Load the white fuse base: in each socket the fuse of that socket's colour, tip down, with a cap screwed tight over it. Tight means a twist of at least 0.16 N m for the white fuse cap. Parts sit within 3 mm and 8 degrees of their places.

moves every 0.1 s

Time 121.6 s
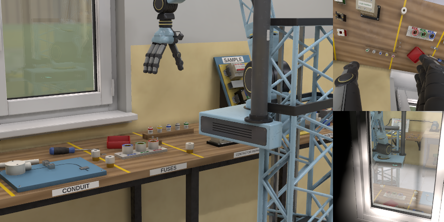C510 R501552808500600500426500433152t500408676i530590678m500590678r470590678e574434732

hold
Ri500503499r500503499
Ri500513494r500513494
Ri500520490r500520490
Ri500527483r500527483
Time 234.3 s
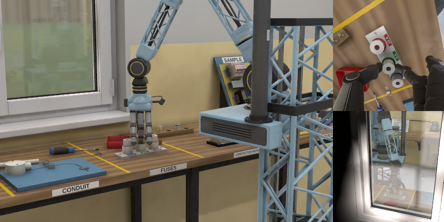C510 R475615748500600500498500400027t500474675i530603673m500525678r470604672e534448734

R499500500501548500500i500494503r500492504
R500500500501548500500e489498477
R500500500501548500500
R499500500500548500500i500497501r500497501
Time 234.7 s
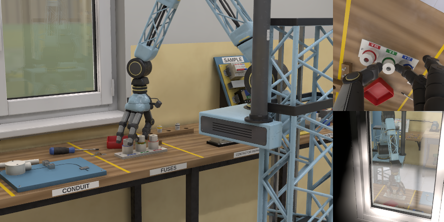C510 R475615748500600500432500427027t500474675i530598675m500524678r470597675e530447725

R499500501500548500500
R500500501501548499500
R500500500501548499500
R500500500501548500500
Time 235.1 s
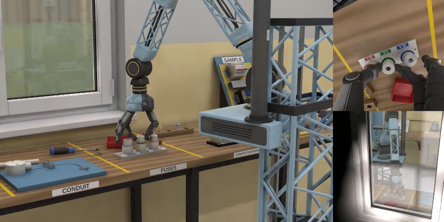C510 R475615748500600500400500491027t500473675i530595676m500524678r470595676e526447718

R500500501500548500500e490502478
R500500501500548500500
R500500501501548499500
R501500501501548499500
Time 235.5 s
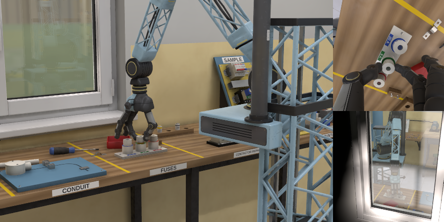C510 R475615748500600500420500560027t500473676i530595676m500524678r470595676e522448709

R501501500501548500500
R501500500500548500500
R501500500500548500500
R501501500500548499500
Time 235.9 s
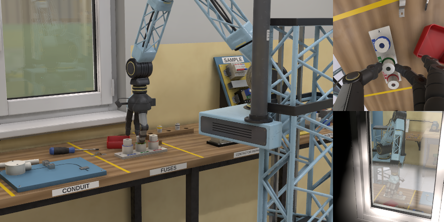C510 R475615748500600500480500598027t500473676i530595676m500524678r470595676e518450701

R501500500501548499500e488508475
R501500500501548500500
R501501500501548500500
R501501500500548500500e487511475
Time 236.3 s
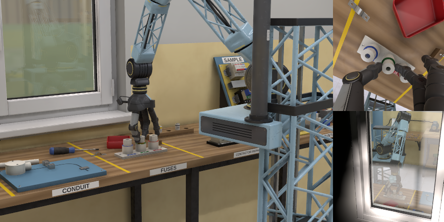C510 R475615748500600500551500586027t500473676i530595676m500524678r470595676e514453691

R500500500500548500500
R500500500500548499500
R500501500500548499500
R500500500501548500500
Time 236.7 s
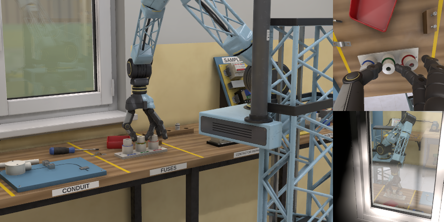C510 R475616748500600500595500531027t500473676i530595676m500524678r470595676e508459680

R501500500501548500500
R500501500501547500500e488517475
R500501500500545500500
R500500499500540500500
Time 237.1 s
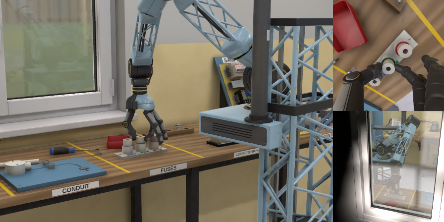C510 R475616748500600500593500463027t500474675i530595676m500524678r470595676e504465671

R500500500500533500500t500512496i500499500m500482494e491515482
R500500500500524499500t500505499m500492498
R500500500500516499500t500499500i500501500m500499500
R500500500500509500500i500501500m500501500
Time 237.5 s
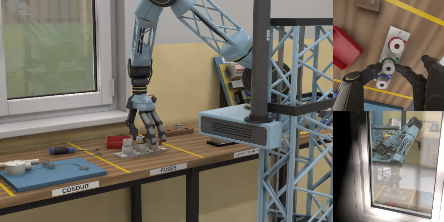C510 R475616748500600500576500435030t500472676i530596676m500526678r470595676e501470665

Rt500499500
R500501500t500499500m500500499
Rt500498500m500502500
Rt500494500i500507497m500505500r500507497
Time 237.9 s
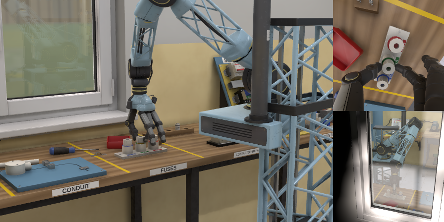C510 R475616748500600500575500434033t500471676i530596676m500527678r470595676e501471664

Ri500517491m500505500r500518490
Rt500497500i500518489r500520489
Rt500499500i500514490r500516489
R500498500500490500500i500512491r500512490
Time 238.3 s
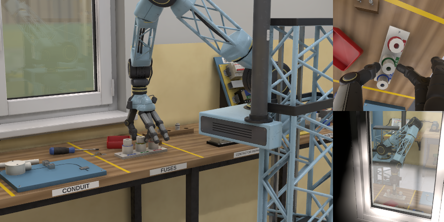C510 R475616748500600500576500435042t500467676i530615664m500532678r470616664e501471664

R500495500500478500500i500510492r500509493
R500494501500466500500i500507494
R501495500500458500500r500503498
R500495500500454500500i500504496
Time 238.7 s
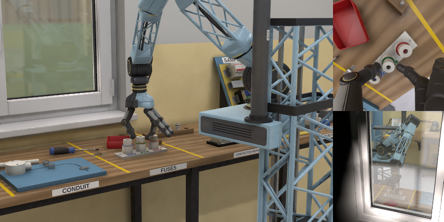C510 R475614748500600500599500484042t500467676i530621660m500532678r470625657e505464670

R500496500499452500500e514482521
R500497500499451500500e513484522
R500499500499451500500
R500499500499451501500
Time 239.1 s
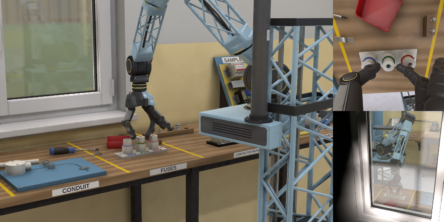C510 R475613748501600500584500555042t500467676i530621660m500532678r470624657e511457680

R500500501500451501500
R501500500500452500500e511490520
R501500499500452500500
R500499500499451500500
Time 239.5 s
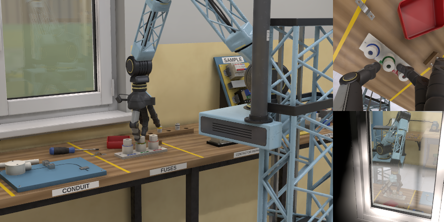C510 R475613748500600501525499597042t500467676i530621660m500532678r470624657e516452690

R500499501499451500500
R500500500499452500500
R500500500500452500500e509494519
R500499500500451500500
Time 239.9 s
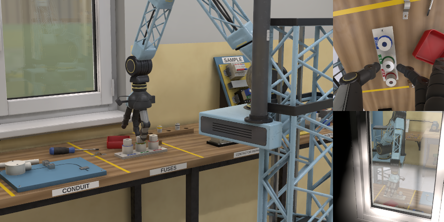C510 R475613748500600501453500588042t500467676i530621660m500532678r470624657e520449700

R501499500499451500500
R501500501499452500500
R500500501499452500500
R500500499499451500500e508497518
